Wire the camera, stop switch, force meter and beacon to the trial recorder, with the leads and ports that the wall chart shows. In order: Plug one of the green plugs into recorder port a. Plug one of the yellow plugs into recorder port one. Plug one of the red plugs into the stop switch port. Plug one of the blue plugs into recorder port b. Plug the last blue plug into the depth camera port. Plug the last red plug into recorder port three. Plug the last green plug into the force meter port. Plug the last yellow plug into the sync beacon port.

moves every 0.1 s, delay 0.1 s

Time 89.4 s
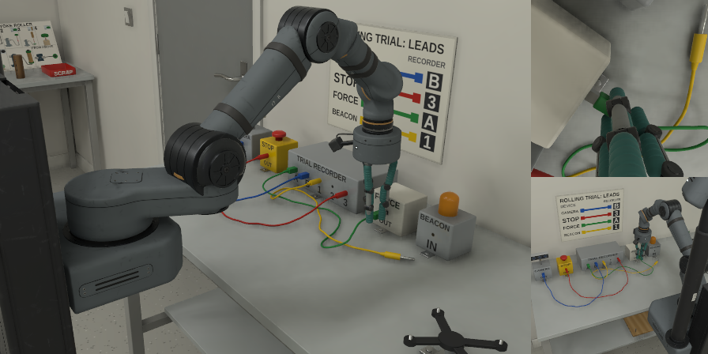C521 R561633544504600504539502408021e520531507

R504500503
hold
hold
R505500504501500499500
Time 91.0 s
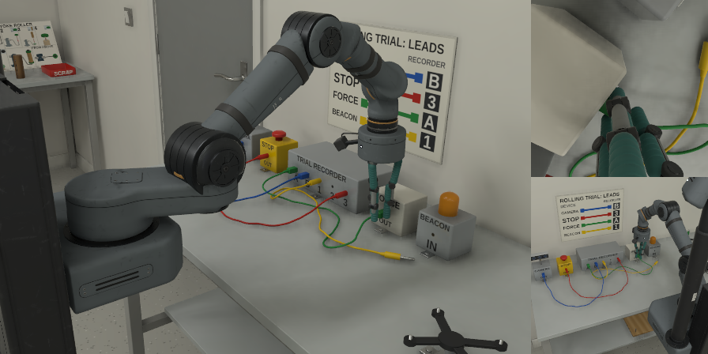C521 R564633546504600504539502408021e521532508

R497499498
hold
hold
R499499499
R500499500500500501511
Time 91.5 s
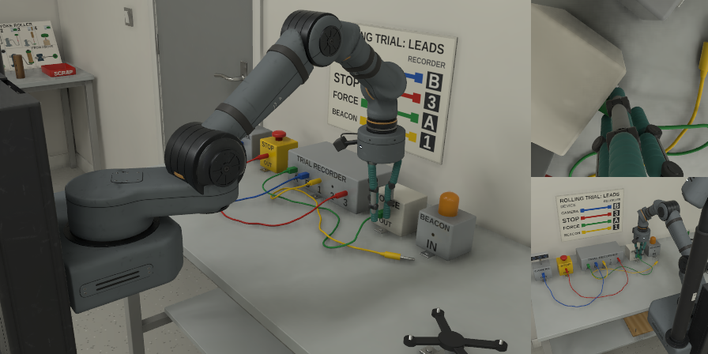C521 R564633546504600504539502408021e521532508

R501499500
hold
R500500500
hold
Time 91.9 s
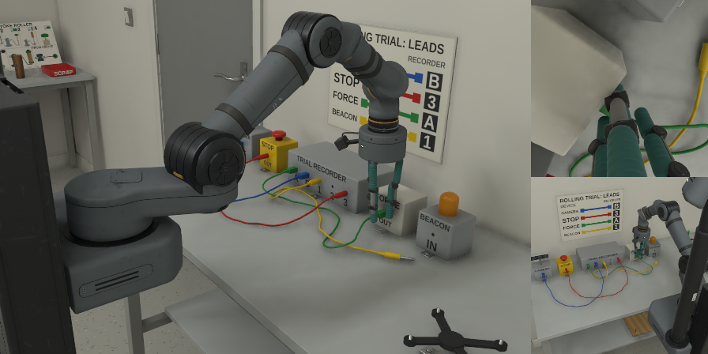C521 R564633546504600504540502408032e521533508

R499495499
R497489497
R492481491500503500500
R488477483500508500500
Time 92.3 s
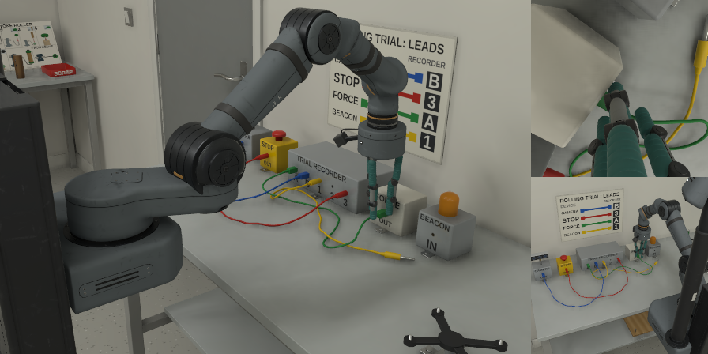C521 R562628544504600504538502408032e519529506

R490480473500516499500
R495487465500523498500
R503495463500526499500
R509502464500527500503
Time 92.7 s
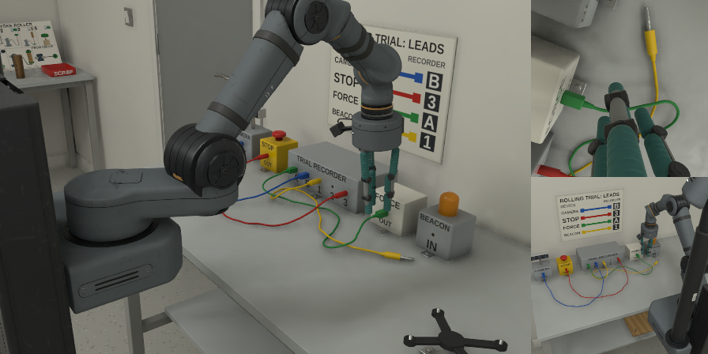C521 R560622530508600503508503400032e514520496

R514508468500528501500
R516512474499527501503
R514513482499524502500
R511512489499520502500
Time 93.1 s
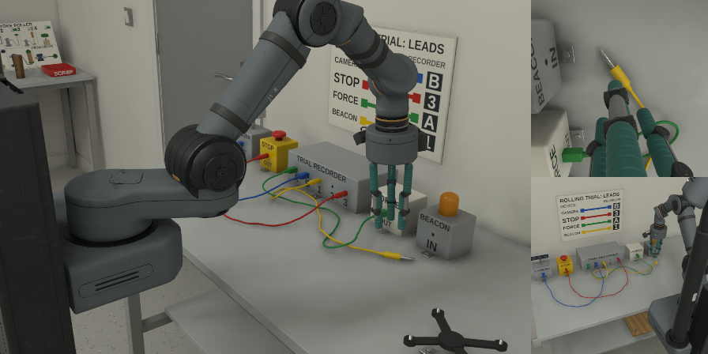C521 R566627519506600500469502405037e519522492

R507510495499513501500
R503507499499507500500
hold
R500501500
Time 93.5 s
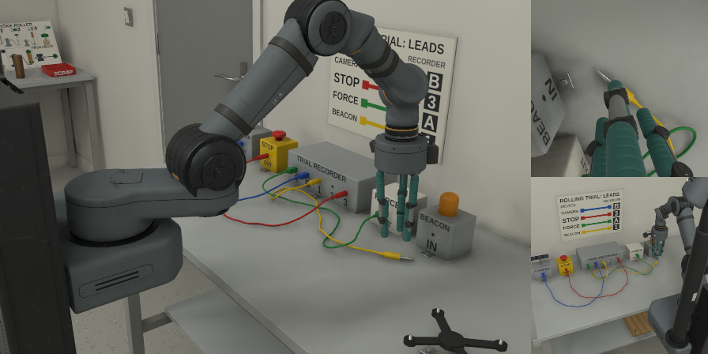C521 R568630518505600498456500410037e522525493

hold
hold
R495507500
R491515500
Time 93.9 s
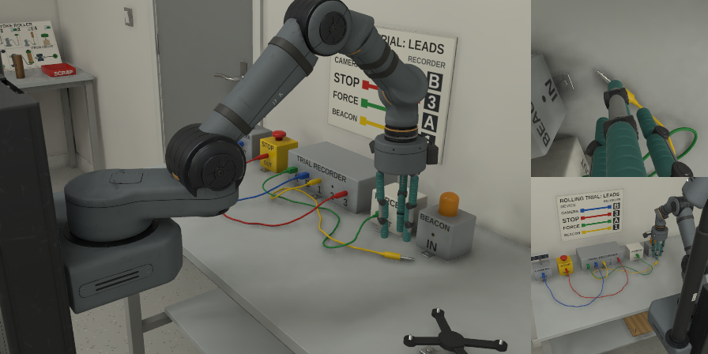C521 R568631517505600498456501410037e522525493

R490519500500501500500
R492519500
R495518499
R498516499500500500493
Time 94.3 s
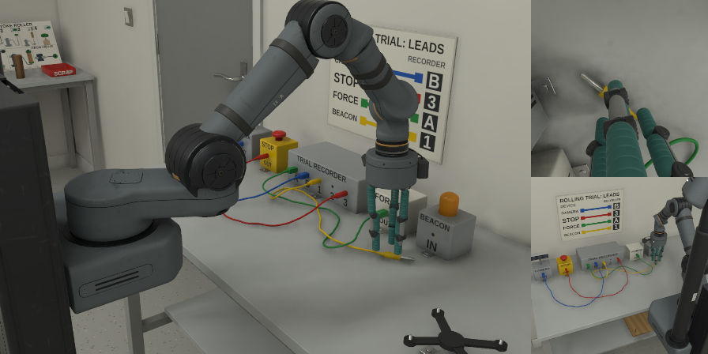C521 R564638517505600498455500411037e522526495

R500511500
R500507500
R500503500
R500501500
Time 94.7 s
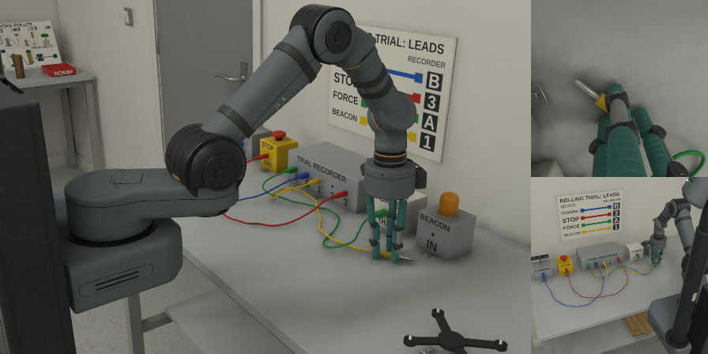C521 R564643517505600498455500411030e524529496

hold
R500501500500500500479
hold
hold
hold
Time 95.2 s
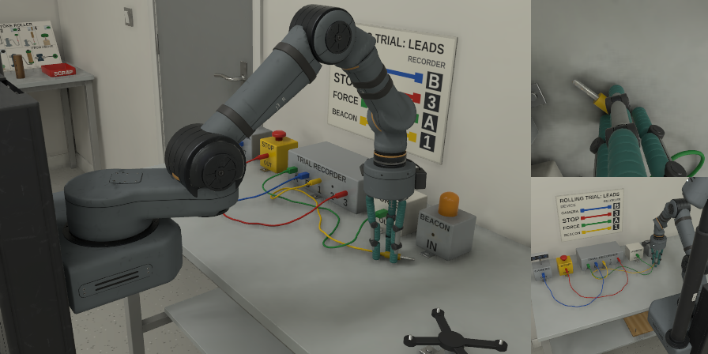C521 R564643517505600498455500411021e524529496

hold
hold
hold
hold
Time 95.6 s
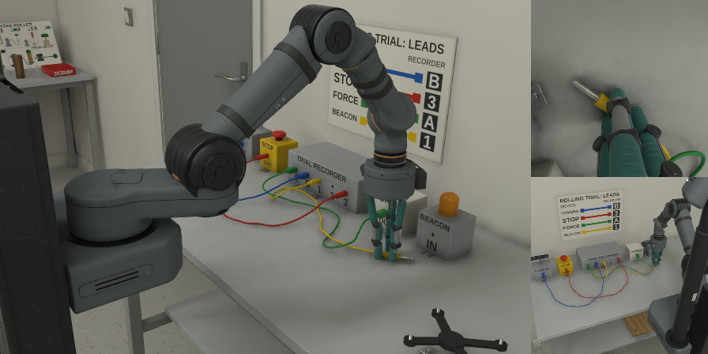C521 R564643517505600498455500411019e524529496

hold
hold
R500495500
R500488499500499500500
R498478497500496500500
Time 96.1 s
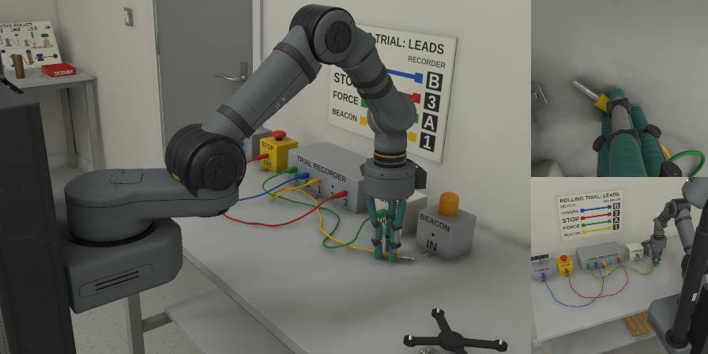C521 R564642517505600498455500410019e523528495

R497471494500492501500
R497470490500483501500
R499475486500475501500e491489479
R502484485500470501500
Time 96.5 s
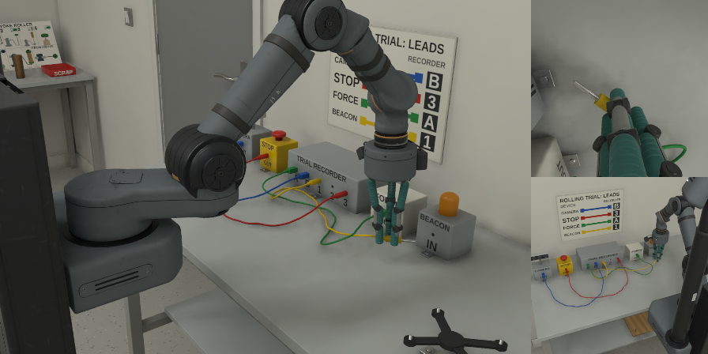C521 R563630514505600499473501404019e518521488

R505492486500469501500
R508500489500469501500
R511505493500469500500
R513509497500473500500
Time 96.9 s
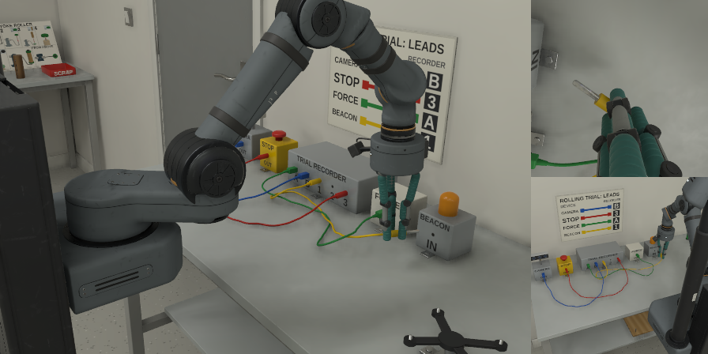C521 R566627508504600501520501402019e520522483

R512511501500479500500
R510510503500487499500
R508507504500494499500
R504503502
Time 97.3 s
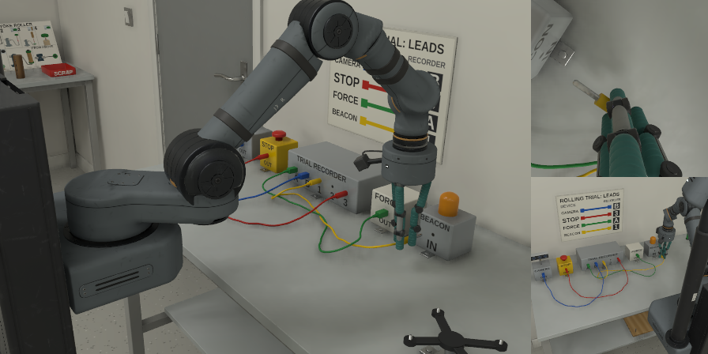C521 R571631509504600502545500411019e524526484

hold
R500500500
hold
hold
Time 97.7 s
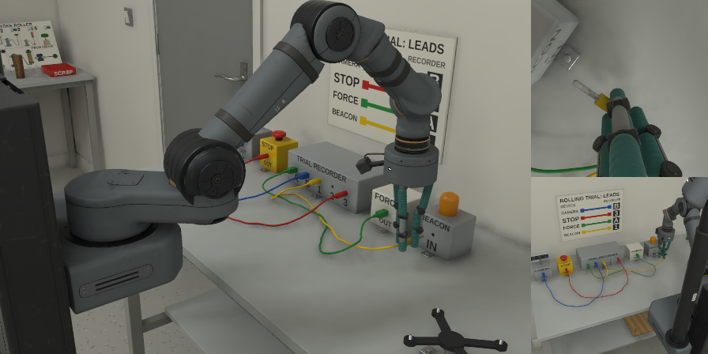C521 R571632509504600503546500411019e524526484

hold
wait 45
R504503503
R509505506501499500500
R511505507
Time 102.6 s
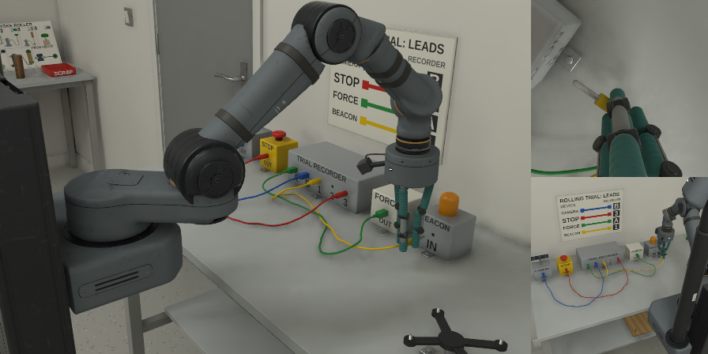C521 R573633511504600503546501411019e526528485

R510503507
R508501506
R507500505
R507500504
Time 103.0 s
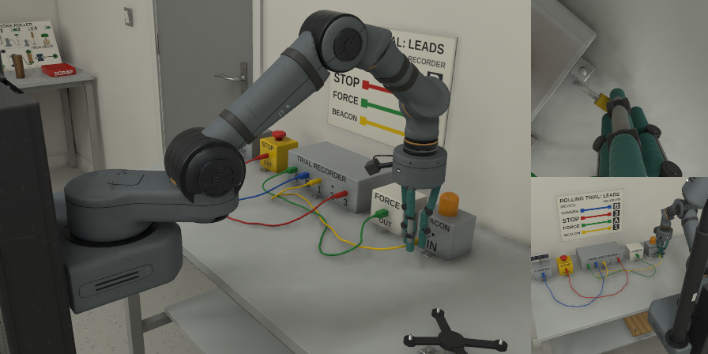C521 R577634513504600503546501411019e528531487

R506500504
R505500504
R505499504
R505500503
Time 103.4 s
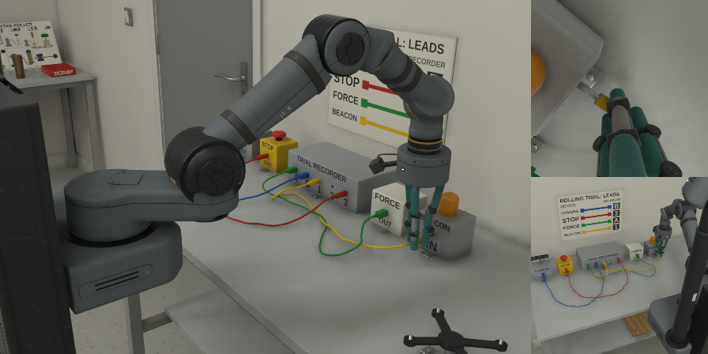C521 R579633515504600503547501412019e530533488

hold
R500500500
hold
hold
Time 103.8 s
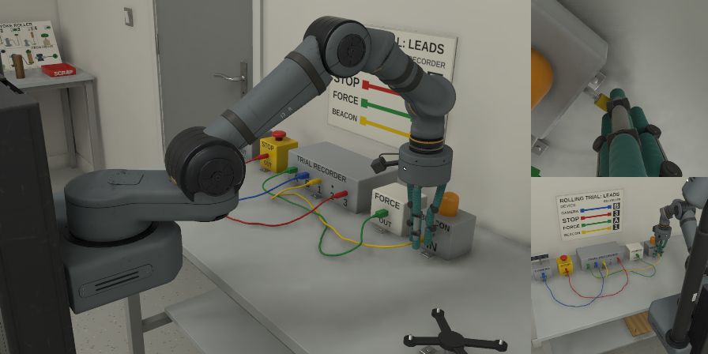C521 R580634515504600503547501412019e530533489

R504500503
R508500505501500499500
R511500507
R512500508
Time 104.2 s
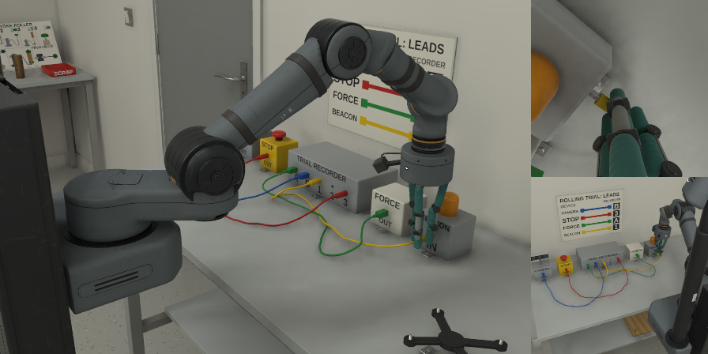C521 R581634516504600504547502412019e531535490

R512500508
R514501509501500497500
R514501509
R512500507
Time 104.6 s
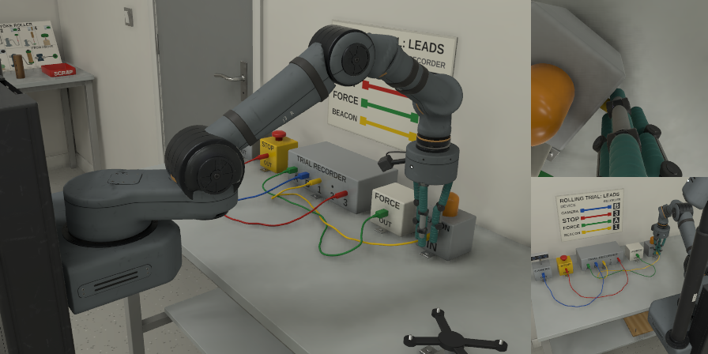C521 R584634518504600504546501411019e533538491

hold
R509500505
R506500504
R503500501500499498500
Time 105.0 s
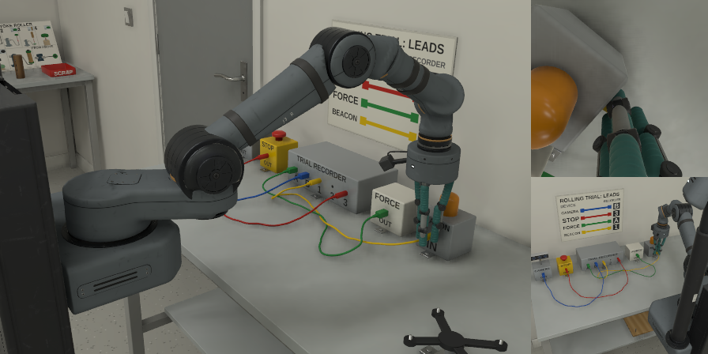C521 R584634518504600504546501411019e533537491

R501500500500499499500
R499500499500500500500
R498500498
hold
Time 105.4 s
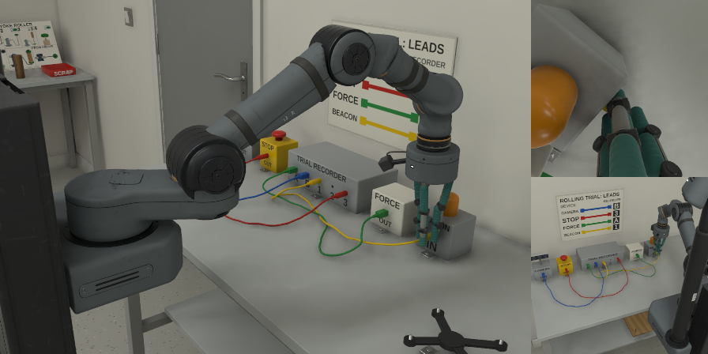C521 R584634518505600504547501412019e532536491

hold
R500500499
R501500500500500501510
hold
hold
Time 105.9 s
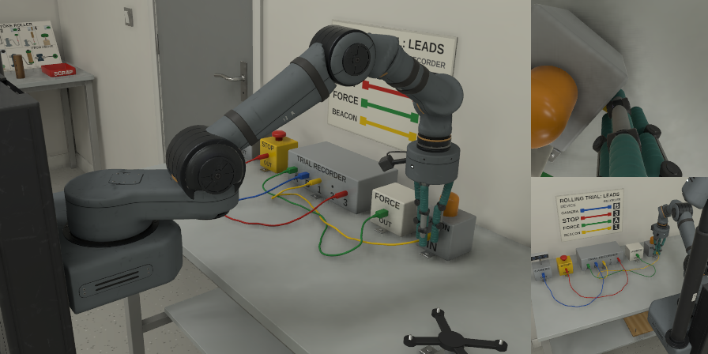C521 R584634518504600504546502411022e533537491

hold
R500499501
R499494500
R497488498500500499500
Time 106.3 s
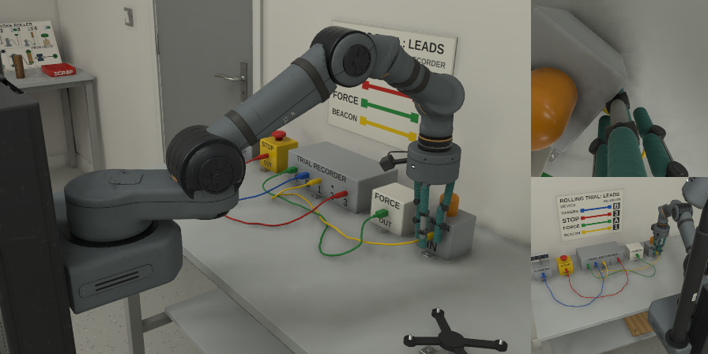C521 R584633518504600504546502411029e532537491

R492478494501500496500
R487468490502500492525
R480461485504500486500e456454469
R473458481505500482538e443451459
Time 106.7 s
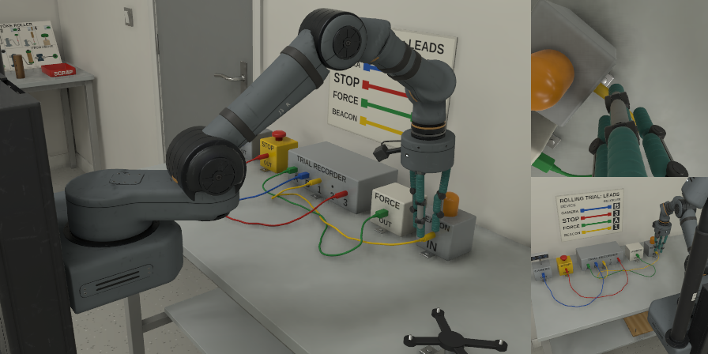C521 R580622515513599506547499412033e520522483

R467458476506500482500e437455457
R465462476505499485538
R469469479503499489500
R474475482502500493535
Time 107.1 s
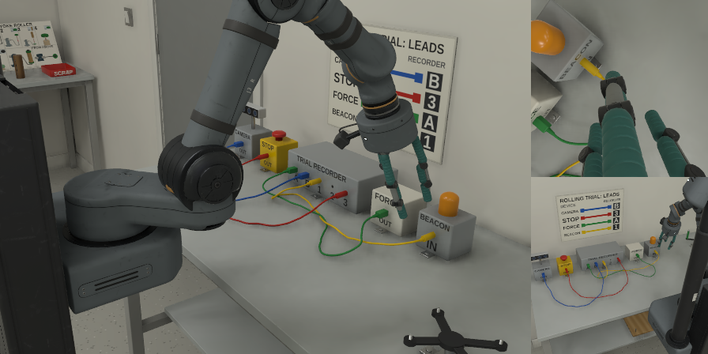C521 R566605505539591514546494411066e493506465

R482484486501500497500
R489491491500500499500
R496497496
hold
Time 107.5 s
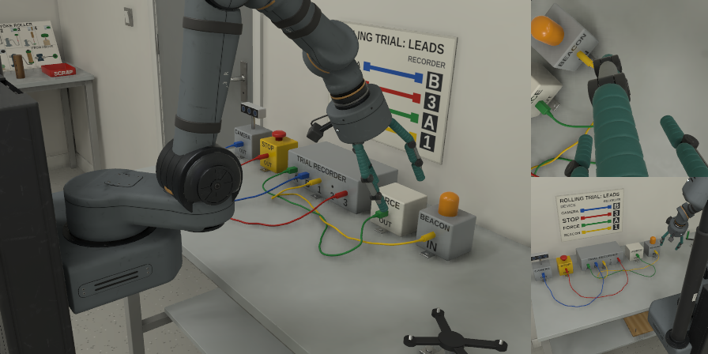C521 R559598500545588516546493411097e484504459

R500501500
hold
hold
hold
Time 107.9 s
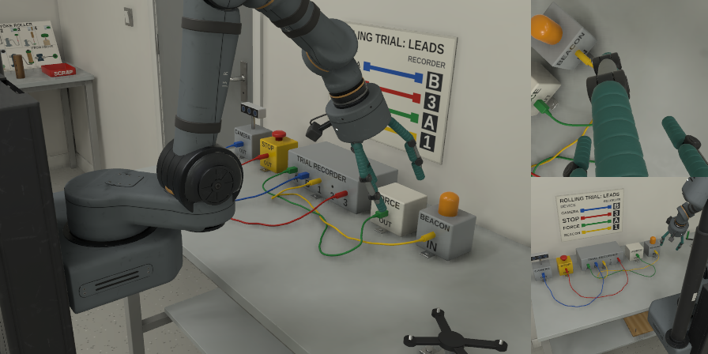C521 R559598500544588516546493411097e484504459

hold
hold
hold
hold
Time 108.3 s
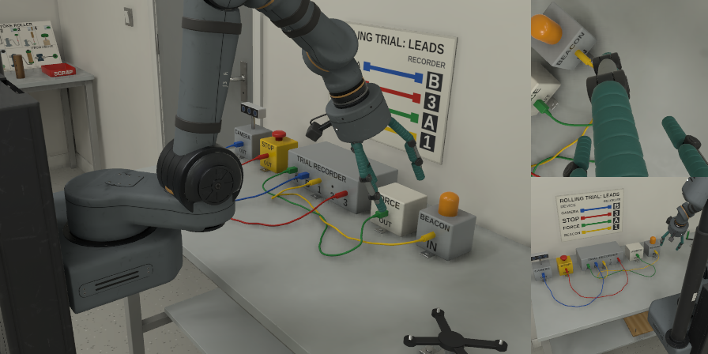C521 R559598500544588516546493411097e484504459

hold
hold
hold
hold
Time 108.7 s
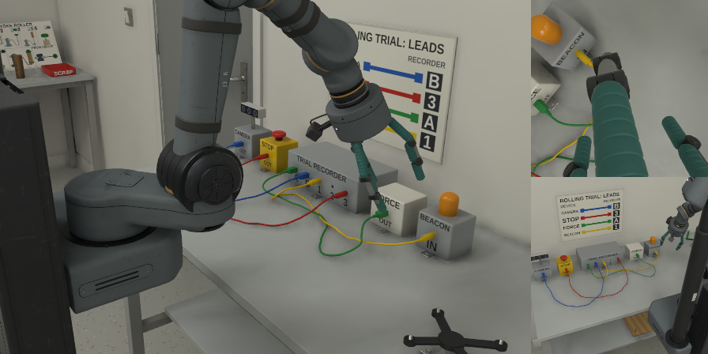C521 R559598500544588516546493411097e484504460

done
